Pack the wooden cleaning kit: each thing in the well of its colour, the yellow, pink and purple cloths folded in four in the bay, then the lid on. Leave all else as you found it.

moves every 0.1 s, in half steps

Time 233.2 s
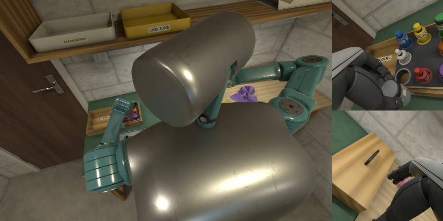C548 R551649407500600500473500596096t515488623i521606624m504606625e629585371 L420674393500600499582499443030t515477624i521432625m504432625e425646310

L449502561502472501500
L466516543502482501500
L482526522501490502500
L494524509
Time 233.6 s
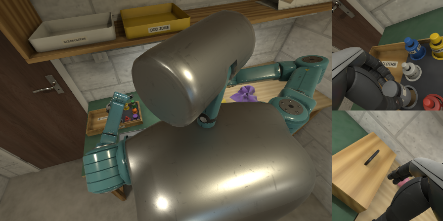C548 R551649407500600500473500596096t515488623i521606624m504606625e629585371 L412677402500600500590500455030t515477624i521433625m503432625e428643319

L499516502t501487497i500509498m501503499
Lt501490497i500507498
L500502500
Lt501490498
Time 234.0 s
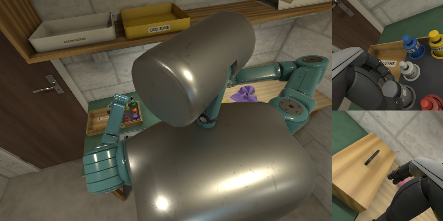C548 R551649407500600500473500596096t515488623i521606624m504606625e629585371 L412679403500600500590500456031t515478624i522433625m504431625e428643319

hold
hold
hold
L498502499
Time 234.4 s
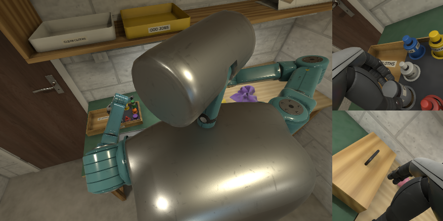C548 R551649407500600500473500596096t515488623i521606624m504606625e629585371 L412679403500600500590501456031t515478624i522433625m504431625e428643319

L498502499501500498500
L498504499
L500506500
L500508500
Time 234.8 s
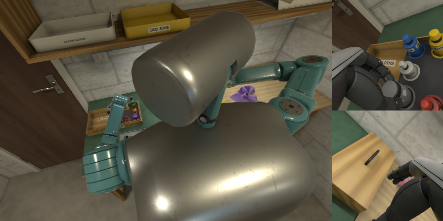C548 R551649407500600500473500596096t515488623i521606624m504606625e629585371 L412680403500600501590500456031t515478624i522433625m504431625e428644319

L500510500
L500510500
L500510500
L500510500
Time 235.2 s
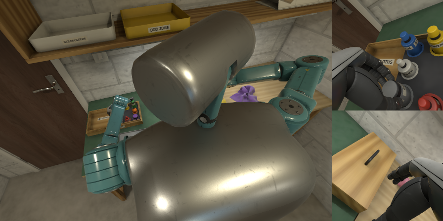C548 R551649407500600500473500596096t515488623i521606624m504606625e629585371 L411682403500600500590500456031t515478624i522433625m504431625e429644319

L500510500
L500510500
L500510500
L500510500
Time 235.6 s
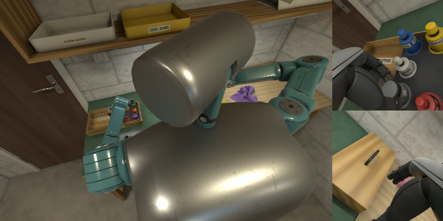C548 R551649407500600500473500596096t515488623i521606624m504606625e629585371 L411684403500600500590500456031t515478624i522433625m504431625e429644318

L500510500e494498498
L500510500
L498508499
L500506500
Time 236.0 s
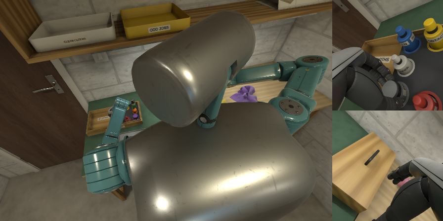C548 R551649407500600500473500596096t515488623i521606624m504606625e629585371 L411686403500600501590500456031t515478624i522433625m504431625e429644318

hold
hold
Lt501491499i499505499m500502500
Lt500497500i500502500m500501500
Lt500501500i500499500m500499500
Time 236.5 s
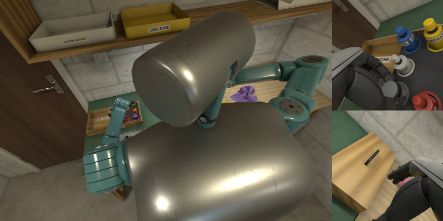C548 R551649407500600500473500596096t515488623i521606624m504606625e629585371 L411686403500600501590500456032t515479625i522432625m504431625e429644318

L501504498t500501500i500499500m500498500
Lt500502500i500498500m500498500
L500502500t500502500i500498500m500497500
Lt500505500i500493500m500495500
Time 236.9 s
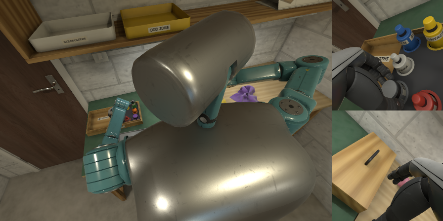C548 R551649407500600500473500596096t515488623i521606624m504606625e629585371 L411687403500600500590500456037t515481625i522430625m504428625e429644318

Lt500503500m500495500
Lt500501500
hold
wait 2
L500488500
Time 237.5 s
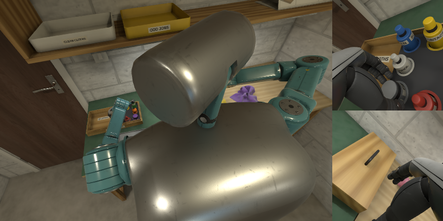C548 R551649407500600500473500596096t515488623i521606624m504606625e629585371 L412687403500600500590500456044t515483624i522424625m504424625e429644318

L500474500
L500458500
L500450500500502500500t500496500i499503500m500502500
L508450502500506500500t500494500i499505500m500504500
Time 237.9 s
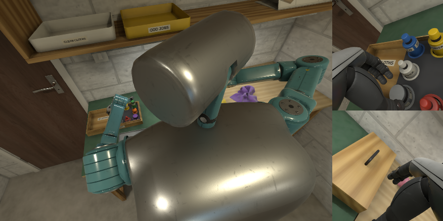C548 R551649407500600500473500596096t515488623i521606624m504606625e629585371 L412679403500600501589500455043t515482625i521424625m504424625e427643319

L518458503498510499500t500494500i500505500m500504500
L528472503498520499500t500496500i500504500m500504500
L536484505500530500500t500497499m500501500
L540492506500534500500t501492498i500505499m500502499
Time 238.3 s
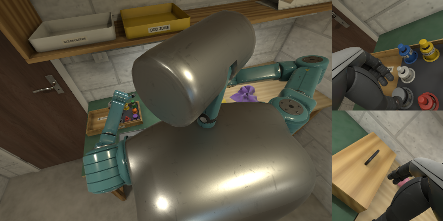C548 R551649407500600500473500596096t515488623i521606624m504606625e629585371 L417672404500600500582500443032t515476624i521430625m504429625e426643319

L542496507500534500500t500499500i500501500m500500501
L542498507500534500500t500496499i500504499m500502500
L542498507500534500500t499504501i500498501m500501501
L542496507500534500500m500501500
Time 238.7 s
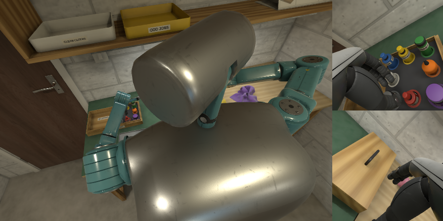C548 R551649407500600500473500596096t515488623i521606624m504606625e629585371 L426671405500600500565500424026t515472623i521433625m504430625e426643318

L544496507500534500500t500503501
L544496507501534498500
L544496507501534498500e491492502
L542496507500534500500e491492504
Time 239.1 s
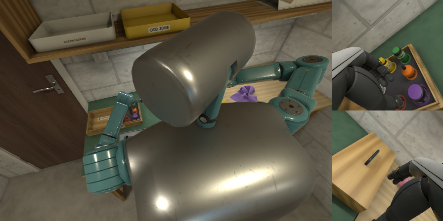C548 R551649407500600500473500596096t515488623i521606624m504606625e629585371 L436671407500600500543500410030t515476624i521431626m504430625e425642317

L542494507500534500500
L544496507501534498500
L544496507501534498500
L542496507500534500500
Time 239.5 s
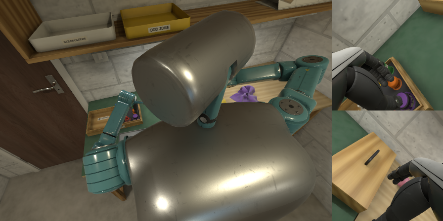C548 R551649407500600500473500596096t515488623i521606624m504606625e629585371 L445670409500600500519500402030t515475624i521431626m504430625e424641319

L542496507500534500500
L544496507500534500500
L544496507500534500500
L542496507500534500500
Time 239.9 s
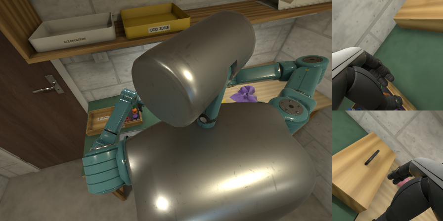C548 R551649407500600500473500596096t515488623i521606624m504606625e629585371 L454669410500600500493500400030t515475624i521431626m504430625e425640322

L542496507501534498500
L544496507501534498500
L544496507498534499500
L542496507500534500500
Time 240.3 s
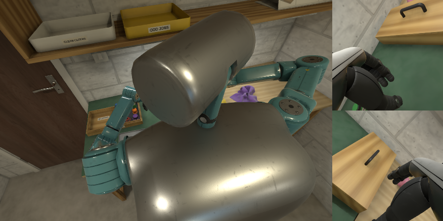C548 R551649407500600500473500596096t515488623i521606624m504606625e629585371 L463668412500600500468500405030t515475624i521431626m504430625e426638326

L542496507500534500500
L544496507500534500500
L544496507500534500500
L542496507501534498500
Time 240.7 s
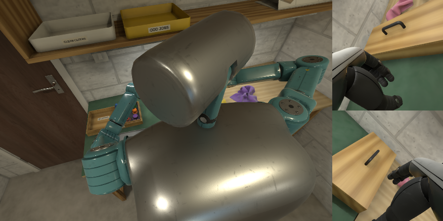C548 R551649407500600500473500596096t515488623i521606624m504606625e629585371 L473667414499600500445500417030t515475624i521431626m504430625e429635331

L540496505501532498500
L530496504500524500500
L518498503500514500500
L508500502500506500500
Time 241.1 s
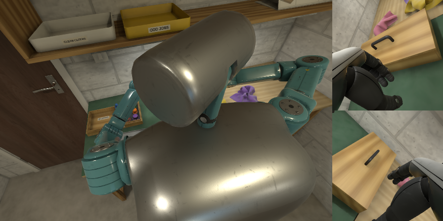C548 R551649407500600500473500596096t515488623i521606624m504606625e629585371 L479666415500600500431500428030t515475624i521431626m504430625e432633335

hold
hold
hold
R498500499
R493504496497502505500
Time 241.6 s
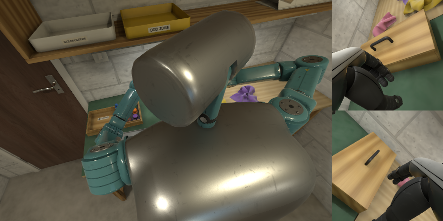C548 R551649407500600500473500596096t515488623i521606624m504606625e629585371 L480666415500600500430500429030t515475624i521431626m504430625e432632336

R482508489491504512500
R472512482482506520500
R459516475474508528500
R446516469467514537500
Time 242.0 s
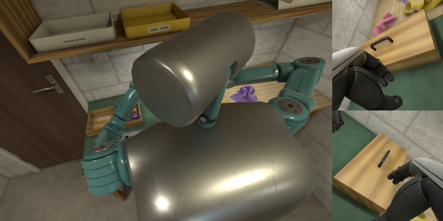C548 R543652402482597485478511597096t515488623i521606624m504606625e628587372 L480666415500600500430500429030t515475624i521431626m504430625e432632336

R433512464459520545500e497528503
R424504459451524553500e496538501
R418492459443530559500e494540500
R414478467435538565500e494542498
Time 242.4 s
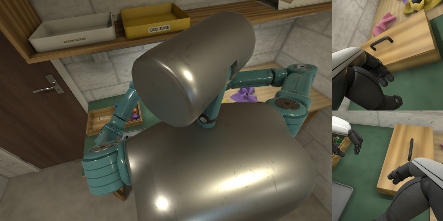C548 R525650392442570459487542590096t515488623i521606624m504606625e627594373 L480666415500600500430500429030t515475624i521431626m504430625e432633336

R414462481425546571500e493546496
R421448500418554575500e494550492
R435438526410560580500e495554488
R456434557404566582500e496558482
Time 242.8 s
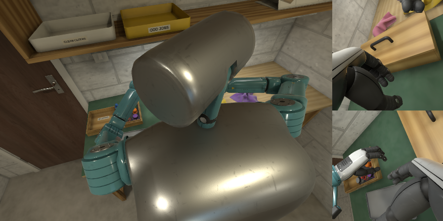C548 R507636395405499469482582554096t515488623i521606624m504606625e625604371 L480666415500600500430500429030t515475624i521431626m504430625e432633336

R486440590397574584500e494560478
R518452612391578589500
R537458609388572592500
R545464589388560592500
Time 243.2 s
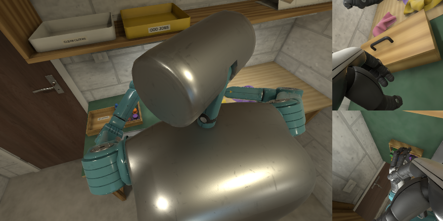C548 R512623420429446545440580502096t515488623i521606624m504606625e624617366 L480666415500600500430500429030t515475624i521431626m504430625e432633336

R547478571389554590500
R554504560391552589500
R561532551392552587500
R562548537396552586500
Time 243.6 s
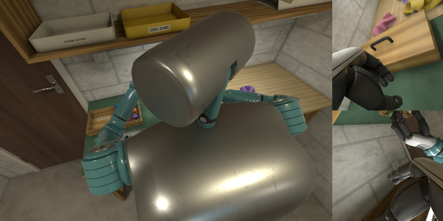C548 R526627434487481597402518491096t515488623i521606624m504606625e622624363 L480666415500600500430500429030t515475624i521431626m504430625e432633336

R560552524401554585500
R553554510406554582500
R548558492411554576500
R538562473415552569500e486522490
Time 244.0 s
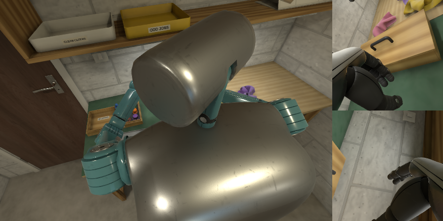C548 R538642435517551584412469536096t515488623i521606624m504606625e619631359 L479666415500600500430500429030t515475624i521431626m504430625e432633336

R528562456420548559500
R520558447426544551500
R514552440431540542500
R508542438439536533500
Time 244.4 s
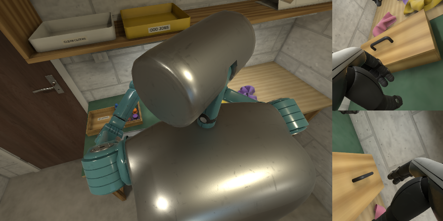C548 R543656421511591539442474577096t515488623i521606624m504606625e617635356 L480666415500600500430500429030t515475624i521431626m504430625e432633336

R506532439448532525500
R504524445456526519500
R502516453463520515500
R502512461471514509500
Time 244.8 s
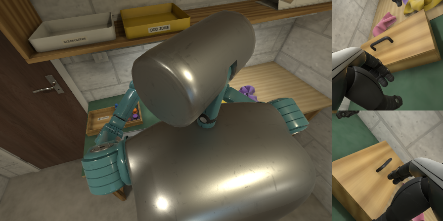C548 R543661408502600507460494591096t515488623i521606624m504606625e615639354 L480666415500600500430500429030t515475624i521431626m504430625e432633336

R501508473480510505500e500500500
R502504486489506503500
hold
hold
hold
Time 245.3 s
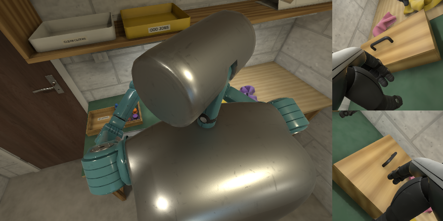C548 R543662405500600500463500593096t515488623i521606624m504606625e615639354 L479666415500600500430500429030t515475624i521431626m504430625e432632335

B500498500
B500493500
B500486500
B500478500
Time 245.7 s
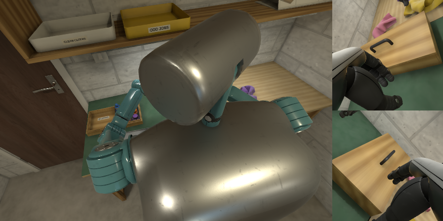C548 R547662406500600500463500593096t515488623i521606624m504606625e618639354 L483666416500600500430500429030t515475624i521431626m504430625e435632336

B500470500
B500463500
B500457501
B500451501
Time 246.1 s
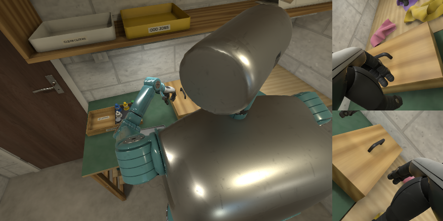C548 R564662411500600500463500593096t515488623i521606624m504606625e633639359 L500666421500600500430500428030t515475624i521431626m504430625e451632340

B500446500
B501442500
B501438501
B500435501
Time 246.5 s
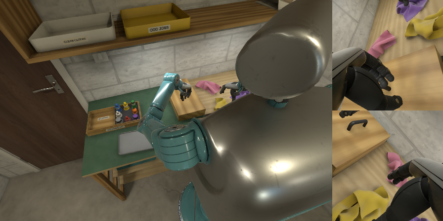C548 R590662419500600500463500593096t515488623i521606624m504606625e658639366 L526667428500600500430500428030t515475624i521431626m504430625e476632348

B500433500
B500432500
B500431501
B500431501
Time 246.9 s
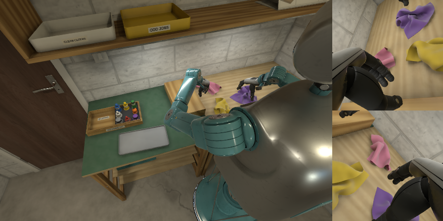C548 R619662427500600500463500593096t515488623i521606624m504606625e687639375 L555666436500600500430500428030t515475624i521431626m504430625e505632356

B501432500
B501434500
B500437501
B500441501
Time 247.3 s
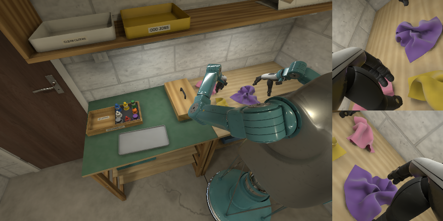C548 R647662435500600500462500593096t515488623i521606624m504606625e716639383 L583667445500600500431500428030t515475624i521431626m504430625e534632364

B500445500
B500450500
B500456501
B500462501
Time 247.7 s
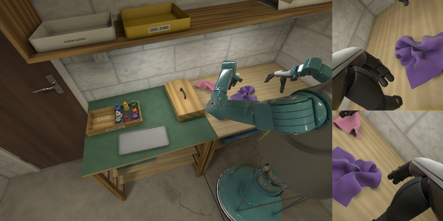C548 R668662441500600500462500593096t515488623i521606624m504606625e738639389 L604666450500600500431500428030t515475624i521431626m504430625e555632370

B500468500
B500475500
B500483500
B500491500
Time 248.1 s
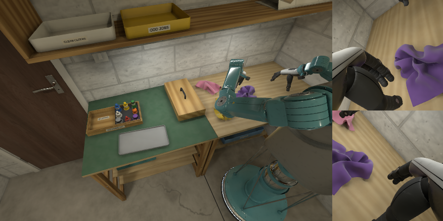C548 R678662444500600500462500593096t515488623i521606624m504606625e749639393 L614666453500600500431500428030t515475624i521431626m504430625e567632373

hold
hold
hold
hold
